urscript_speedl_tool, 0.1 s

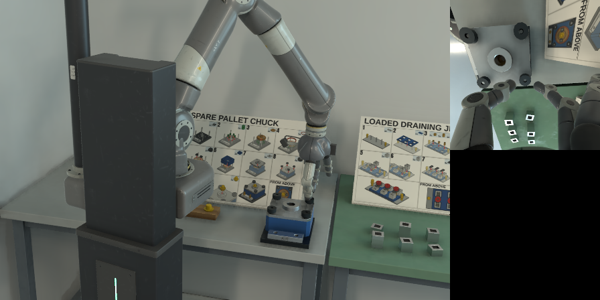R 280 706 1630, 0 100 0, 35 0 94, 36, tips 0 -31 176, 30 124 158, 0 28 178, -30 125 157. Base. Camera 1575, 1 34 94, 100 -3 0

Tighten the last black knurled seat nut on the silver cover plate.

speedl(in_tool([0.004, 0.004, 0.041, 0.00, 0.00, 0.00]), a=5)
rq_move(195)
set_thumb([0.000, 0.000, 0.000])
set_index([0.000, 0.000, 0.000])
set_middle([0.000, 0.000, 0.000])
set_ring([0.000, 0.000, 0.000])
set_base([0.000, 0.000, 0.00])
